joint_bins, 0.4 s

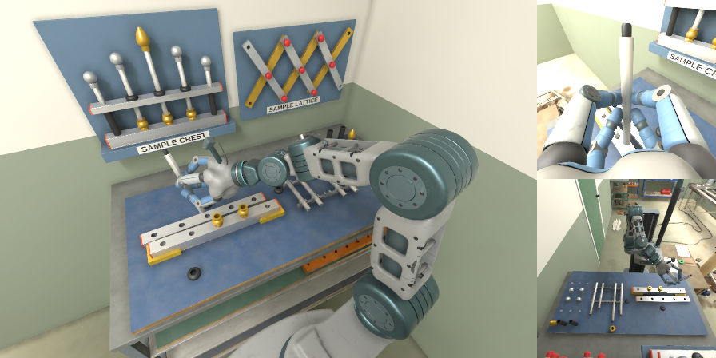R joints 81 -93 6 120 -37 -5 115, 519 131 239, 56 73 -40, 36 -65 -67, 21, tips 0 -19 156, 20 0 156, 0 21 156, -19 0 157. Torso joints 585. Base. Head -25 43. Camera 15 128 683, 66 -31 -68, -42 -91 0

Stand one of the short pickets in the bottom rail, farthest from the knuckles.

111 104 168 141 128 32 102 10 128 128 128 128 128 128 128 128 128 128 128 128 128 128 128 128 128 128
